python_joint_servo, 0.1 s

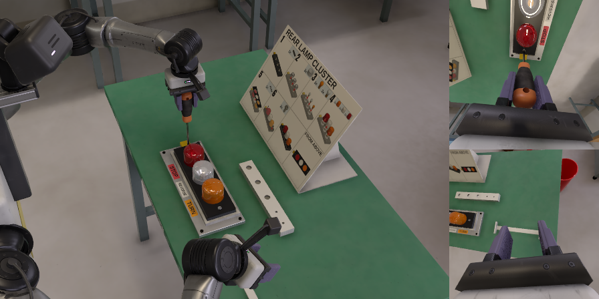R joints 61 73 -49 129 -117 70 41, 500 -328 1061, 70 16 -69, 23 -97 0, 48. L joints 95 42 -86 95 -86 97 -42, 557 223 1034, 0 0 -100, -100 8 0, 31. Torso joints 279. Base. Camera 171 -855 1979, 30 65 -70, 91 -41 1
right.servo_j([1.069, 1.281, -0.847, 2.245, -2.039, 1.215, 0.715])
right.gripper.move(0.048)
left.servo_j([1.659, 0.735, -1.503, 1.652, -1.494, 1.693, -0.729])
left.gripper.move(0.031)
torso.move(0.279)
base.move(0.000, 0.000, 0.000)

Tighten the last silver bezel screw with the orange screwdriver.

right.servo_j([1.064, 1.282, -0.849, 2.245, -2.043, 1.210, 0.717])
left.servo_j([1.666, 0.735, -1.519, 1.655, -1.489, 1.680, -0.237])
left.gripper.move(0.000)
torso.move(0.281)
